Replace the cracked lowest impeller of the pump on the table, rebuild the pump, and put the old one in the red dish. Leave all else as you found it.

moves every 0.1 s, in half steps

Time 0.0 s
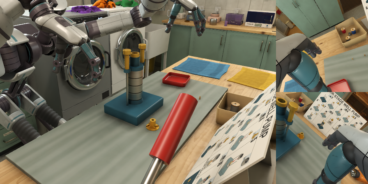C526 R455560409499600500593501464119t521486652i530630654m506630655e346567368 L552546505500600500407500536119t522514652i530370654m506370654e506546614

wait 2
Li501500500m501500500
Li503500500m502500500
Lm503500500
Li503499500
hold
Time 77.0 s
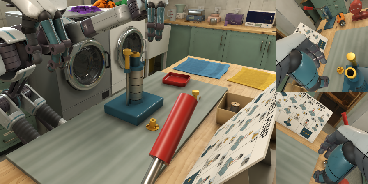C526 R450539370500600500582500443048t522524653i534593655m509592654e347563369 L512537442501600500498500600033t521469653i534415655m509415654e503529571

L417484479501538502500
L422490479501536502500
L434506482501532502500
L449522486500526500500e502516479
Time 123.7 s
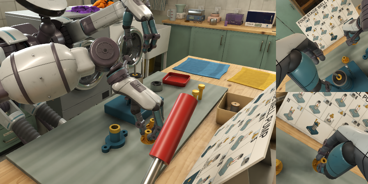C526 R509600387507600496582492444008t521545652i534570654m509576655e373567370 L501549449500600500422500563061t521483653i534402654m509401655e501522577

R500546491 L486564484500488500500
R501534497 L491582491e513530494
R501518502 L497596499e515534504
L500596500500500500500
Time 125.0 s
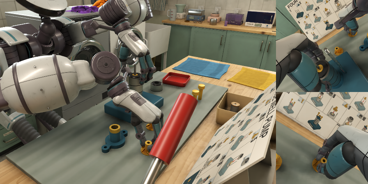C526 R509607386508600496582492444008t521544652i534570654m509576655e372570369 L499578446500600500419500558060t521483653i534402654m509402655e505534574

Rt500499500i500501500m500501500 Lt500495500m500505500
R500498500 Lt500496500i500505500m500501500
Rt500500499i500501499m500501499 Lt500496500i500502500m500502499
R500498500t500500499i500501500 L500500500t501486498i499506499m500507498
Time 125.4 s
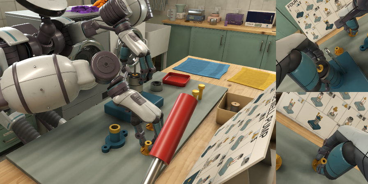C526 R509607386508600496582492444012t521542653i534571654m509578655e372570369 L499578447500600500419500558054t522479653i534406655m509405655e505534575

R500486500t500496500i500506500m500504500 Lt501477496i499511498m500511497
R500464500t500493500i500510500m500506499 Lt502475495i499512498m500512497
R495438503t500494501i500508501m500505500 Lt502474495i499513498m499513497
R485420505t501497501m500501500e494468501
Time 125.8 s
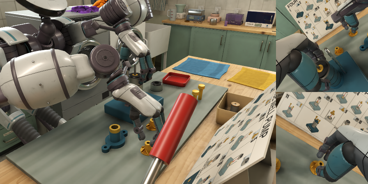C526 R509601386508600496582491444025t521536653i534580654m509583654e372568369 L499578447500600500419500558050t522477653i534407654m509407654e505534575

R468410506501500502500m500497500 L500490500i498513498m499513497
R448408511i500499500 L500474500
R435416517502500504500 L500450500
R429418517503500505500 L500428500e486464498
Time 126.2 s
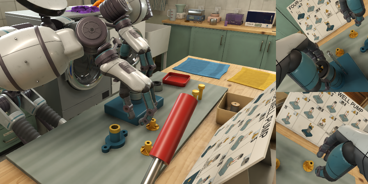C526 R500583388507600496582492443024t521536653i534580655m509581654e367562369 L499574446500600500419500558050t522478653i533407654m508407654e504532574

R427418518 L498418501e481456498
R424418517503500505500 L497414499e480456496
R424418517503500505500 L499426498
R426420516503500505500e470472503 L500440500
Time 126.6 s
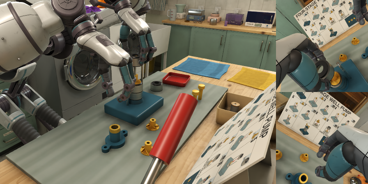C526 R485566391504600498582495443024t521536653i534580655m509580654e360558369 L499557446500600500419500558050t522478653i533407654m508407654e501524574

R429424517503500505500e475476503 L500464500
R432426516503500505500e479478503
R443436515503500505500e486482502
R457452511e490484502
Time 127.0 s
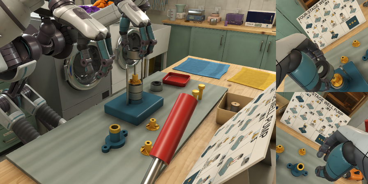C526 R471552395502600499582498443024t521536653i534580655m509580654e355554369 L499553446500600500419500558050t522478653i533407654m508407654e500522573

R472472506502500504500e495488503
R487486501
hold
hold
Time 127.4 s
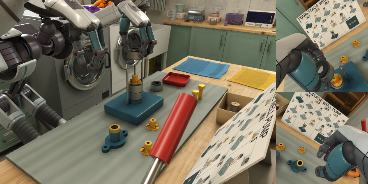C526 R467548395501600500582499443024t521536653i534580655m509580654e354552370 L499553446500600500419500558050t522478653i533407654m508407654e500522573

Lt501474494
R501500502 L501498502
R504500509500508500500 L509492509
R510500517500516500500 L518488516
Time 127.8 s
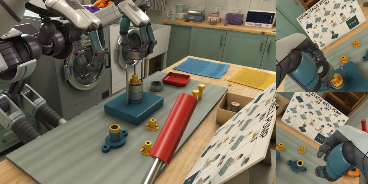C526 R468548396500600500581500442024t521536653i534580655m509580654e355552370 L499553447500600500419500558050t521477653i533407655m508407654e500522574

R515500528500522500500 L528490522
R520500533500528500500 L533496529
R521500536498532501500 L542498534e506506537
R524500537498534501500 L549498539e507508543
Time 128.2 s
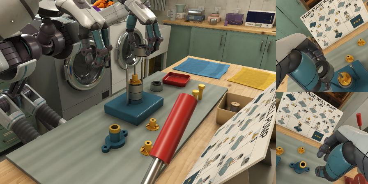C526 R471548402500600500569500428024t521536653i534580655m509580654e364548371 L506551452500600500419500558050t521477653i533407655m508407654e501524579

R523498540498532501500 L554500546e508512545
R523500540500534500500 L558506548e509518549
R525500539500534500500e547450520 L557514547
R525502539500534500500e535428528 L556520545
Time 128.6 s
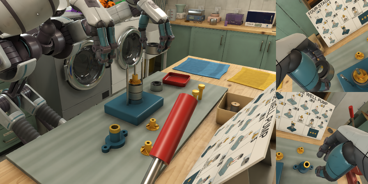C526 R476548410501600500550499414024t521536653i534580655m509580654e375542374 L517553461500600500419500558050t521477653i533407655m508407654e503527589

R523500540498532501500e525412535 L551530545
R520498539500534500500e523408540 L548536542
R522498538500534500500e525410544 L544544539
R522498538500530500500e527420545 L543550535
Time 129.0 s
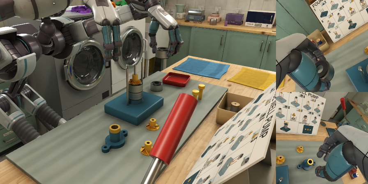C526 R480548417501600499528499404024t521536653i534580655m509580654e380524382 L527560470500600500419500558050t521477653i533407655m508407654e505533598

R522500538498514501500e527446534 L539556533
R522498538499496498500e523474520 L539556533
R521500536499478498500e514494507 L536554530
R521502536500470500500 L536554530
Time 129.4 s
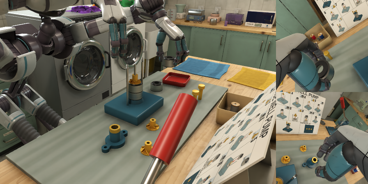C526 R485548425501600498528498404024t521536653i534580655m509580654e384517387 L535571476500600500419499558050t521477653i533407655m508407654e506540605

R521500536500466500500e514516496 L538554531
R522500538499466498500e521528493 L539556533
R522500538499466498500 L539558533
R522500538500466500500 L536556530
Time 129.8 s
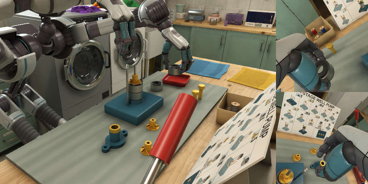C526 R490548433501600498549497413024t521536653i534580655m509580654e388520386 L543583483500600500419500558050t521477653i533407655m508407654e507547611

R522500538500464500500 L530558526
R520500539499466498500e515522493 L525558521e499528522
R519504535499466498500e520534491 L517562514e499526518
R519508531502466499500e517534490 L513560509e500526513
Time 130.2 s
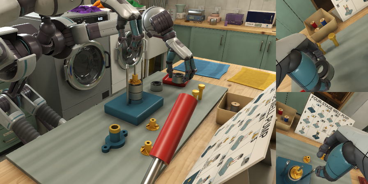C526 R494548441502600497569496428024t521536653i534580655m509580654e391524385 L548595487500600500419500558050t521477653i533407655m508407654e507554616

R518512525502466499500 L506558504e503526505
R513516523500470500500 L501548502e502520504
R510534522500482500500 L498540501
R510552522502492499500 L498528501t500474495m500513497
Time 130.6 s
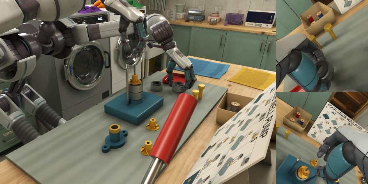C526 R497552445502600497582497443024t521536653i534580655m509580654e393528384 L549605488500600500419500558050t521477653i533407655m508407654e507558617

R509572514502498499500 L500518500
R506578504
R502580499
R499576498e498528490
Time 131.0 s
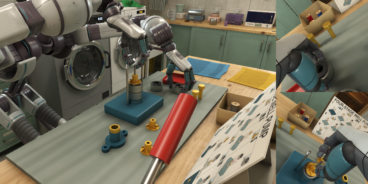C526 R498567447503600498582497443024t521536653i534580655m509580654e394534382 L549607488500600500419500558050t520477653i533407655m509407655e508559617

R500562500e496522491 L500502500500500500500
R500544500e497516495
R502524499
hold
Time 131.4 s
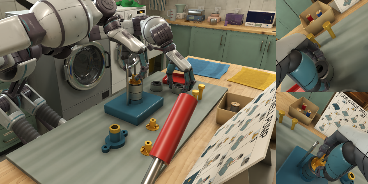C526 R498577447503600498582497443024t521536653i534580655m509580654e394538380 L549607488500600500419500558050t520477653i533407655m509407655e508560617

hold
hold
R498502501t500504500i500495500m500497501 Lt501487498i499507499m500507499
Rt500505500i500494500m500496501 Lt499500500i500501500m500501500
R500502500t500505500i500494500m500495500 Lt500501500i500499500m500499500
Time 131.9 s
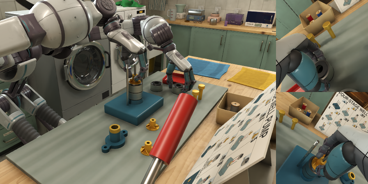C526 R498577447503600498582497443018t522539653i534577655m509578655e394538380 L549607488500600500419500558053t519479653i533407655m509406655e508560617

Rt500505500i499499500m500499500 L501498502
Rt500505500i499500499m500500499 L501488502t501500500i500498500m500499500
Rt500505499 L500472500m500499500
Rt500506498i500494498m500495498 L499454498t500504500i500495500m500495500e497476499
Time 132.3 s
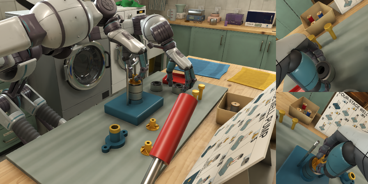C526 R498577447503600498582497443014t521543653i534577655m509578655e394538380 L549604488500600500419500558056t520480653i534405655m509404655e508559617

Rt502517494i499487497m500489496 L497442499t501505500m500495500e497470497
Rt503528488i497481494m499484493 L496436502t501503500i500497500m500497500e496464495
Rt504531487i496482494m499483493 L495432503
L491430504
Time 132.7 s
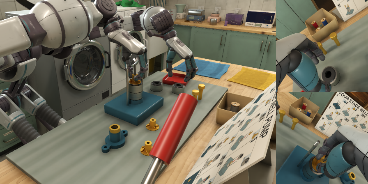C526 R498577447503600498582497443008t522545653i534572654m509576654e394538380 L548591488500600500419500558063t521484653i534401655m509400655e507553617

Ri497485494 L486426504
L483426506
L481426507t501499500e490460502
L480428509
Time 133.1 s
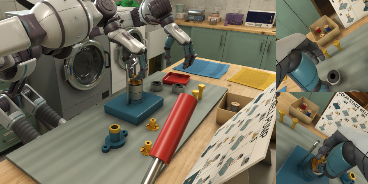C526 R498577447503600498582497443008t522545653i534572654m509575654e394538380 L545576489500600500419500558062t521483653i534401655m509400655e505546617

R500496500 L480428509
R500494500499500498500 L480428509
R498490501 L480428509
R498484501498500496500 L480428509e489462496
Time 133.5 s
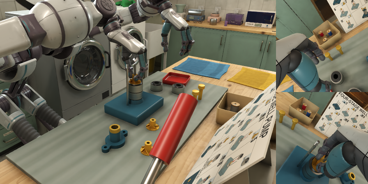C526 R498577447503600498582496443008t522545653i534572654m509576655e394538380 L541562491500600500419500558062t522483653i534401655m509400655e504540617

R498478501496500495500 L480430509e488462499
R498466501 L481438507e490466493
R498454501 L484448508
R500440500 L489460505
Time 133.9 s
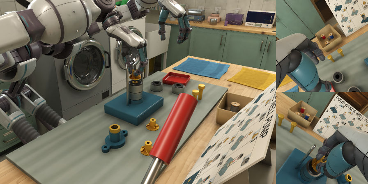C526 R498571447505600496582494444008t522545653i534572654m509575655e394536381 L538550493500600500419500558062t522483653i534401655m509400655e502534616

R498424501 L491470504
R498418501499500498500e496466511 L495484503
R498422501e496466511
R498436501e498472510
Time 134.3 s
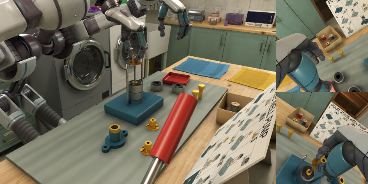C526 R498556447506600496582493443008t522545653i534572654m509575655e393531383 L537547493500600500419500558062t522483653i534401655m509400655e501532616

R498452501e500478509
R500488500
R502502499t502530487m499484492
hold
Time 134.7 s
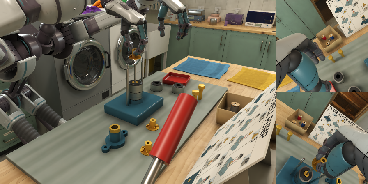C526 R498553447506600496582493444008t522545653i534571654m508575654e393528384 L537547493500600500419500558062t522483653i534401655m509400655e501532616

hold
hold
R491494491t502528488i497487495 L492500493500490500500
R483490482t501526489i497488496m500485493e489516490 L485500481500480500500
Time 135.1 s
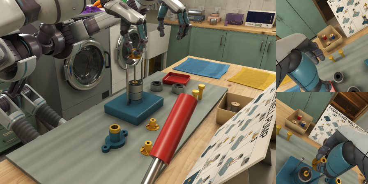C526 R497552447506600496582493444008t522545653i534572654m508575654e393528384 L536547492500600500416500555062t522483653i534401655m509400655e501532616

R474490472t501525490m500486494e483530482 L474500468500472500500
R467496467i498488496e475532479 L469498461502466499500
R461500458t501524491e456526476 L467500458502460499500
R454500453i498489496e443520476 L466500459502458499500
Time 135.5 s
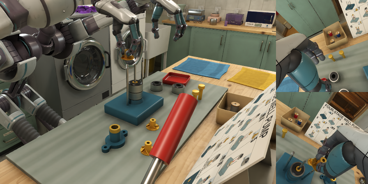C526 R490552439506600496582493444008t522545653i535571654m509575655e387534379 L530547485500600500405500532062t522483653i534401655m509400655e501526606

R450502448t500523491m500487494 L466500460500460500500
R447506447 L466500460500460500500
R449518446501500502500 L467500458502460499500e487462424
R452526447 L467500456502460499500e485462423
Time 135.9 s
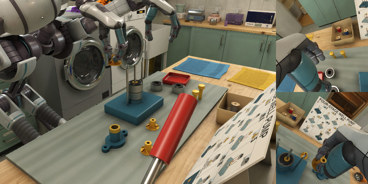C526 R480554429506600496582493444008t522545653i535571654m509576655e374540374 L523547477500600500400500505062t522483653i534401655m509400655e499519593

R454538453 L466500456502460499500e483466420
R458546458 L466500460502464499500e484474426
R464556464 L466502460502488499500
R469560466 L466500460500516500500
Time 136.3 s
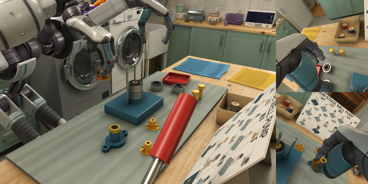C526 R472564420506600496582493444008t522545653i535571654m509576655e361548371 L516547468500600500401500488062t522483653i534401655m509400655e496514579

R471564471501500502500 L468500460500534500500
R472564473 L469500461500540500500
R471562471 L466500460500540500500e505508496
R470564468 L466500459498540501500e505508496
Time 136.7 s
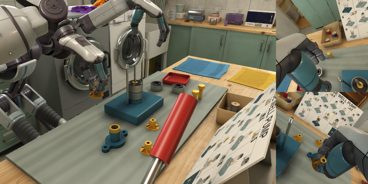C526 R466577414505600497582494444008t522545653i535571654m509576655e350556369 L510547460500600501401500515062t522483653i534401655m509400655e497515577

R470564468 L466500459498540501500e505510496
R471564470 L468502460498542501500e508516494
R471564471 L470504463498542501500
R473562471502500499500 L473508466498540501500
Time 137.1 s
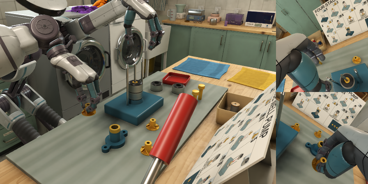C526 R460590408505600497582494443008t522545653i535571654m509576655e338563369 L503548452500600500410500543062t522483653i534401655m509400655e498517575

R475566474 L475516470498536501500
R478564477 L479526472500530500500
R484560485 L485552481500518500500e514530496
R491552491 L490574487e515534500
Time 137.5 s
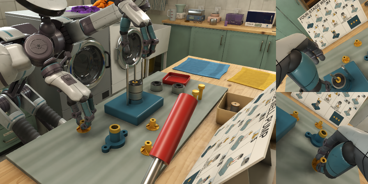C526 R456602404505600497582494444008t522545653i535571654m509576655e328568371 L499555447501600501418500558062t522483653i534401655m509400655e501523574

R497542497 L496594495e517538503
R499530498 L499600498e520546504
R500516500 L500602500499500503500e520550506
L498598501e518546505
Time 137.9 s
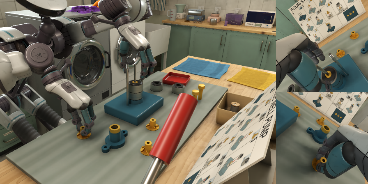C526 R456607404505600497582494444008t522545653i535571654m509576654e326570371 L499575446500600500418500558062t522483653i534401655m509400655e504532574

L500580500
L500560500
L500532500
hold
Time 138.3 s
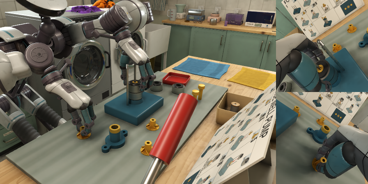C526 R456607404505600497582494444008t522545653i535571654m509576654e326570371 L499585447500600500418500558062t522483653i534401655m509400655e506538574

hold
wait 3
L504502498
hold
hold
